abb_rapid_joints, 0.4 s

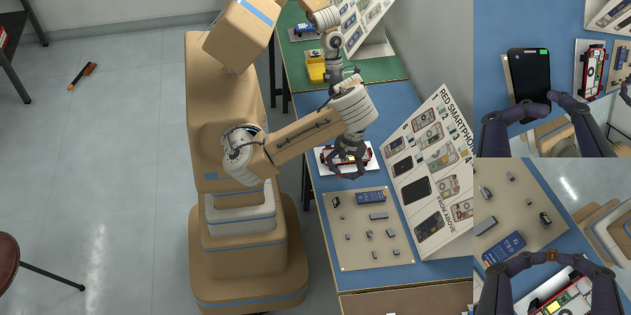R joints 126 3 -124 104 -68 36 39, 327 -177 61, -20 -24 -95, -79 62 1, 12, tips 0 -15 130, 0 13 130. L joints 112 35 -107 115 -49 14 -94, 373 99 72, 1 -48 -88, 0 -88 48, 0, tips 0 0 146, 0 -11 109. Torso joints 374. Base. Camera 24 -1007 1201, -1 64 -77, 99 -9 -9
T_ROB_R: MoveAbsJ [125.6,3.3,-123.6,103.9,-67.5,36.5,39.4], vmax, fine, tool0;
T_ROB_R: g_MoveTo 11.8;
T_ROB_R: Set_thumb [0.0,-15.1,130.2];
T_ROB_R: Set_index [0.0,13.4,130.2];
T_ROB_L: MoveAbsJ [112.0,35.0,-107.2,115.4,-48.8,13.7,-94.3], vmax, fine, tool0;
T_ROB_L: g_MoveTo 0.0;
T_ROB_L: Set_thumb [0.0,-0.4,146.1];
T_ROB_L: Set_index [0.0,-11.3,108.6];
Set_torso [374.0];
Set_base [0.0,0.0,0.0];

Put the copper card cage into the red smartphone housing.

T_ROB_R: MoveAbsJ [125.9,2.7,-117.9,110.2,-56.4,22.1,18.9], vmax, fine, tool0;
T_ROB_R: g_MoveTo 0.0;
T_ROB_R: Set_thumb [0.0,-10.1,127.4];
T_ROB_R: Set_index [0.0,5.8,126.1];
T_ROB_L: MoveAbsJ [112.3,35.8,-107.4,115.5,-49.2,14.5,-95.0], vmax, fine, tool0;
T_ROB_L: Set_thumb [0.0,-0.4,146.7];
T_ROB_L: Set_index [0.0,-11.5,108.5];
Set_base [0.2,0.0,0.0];
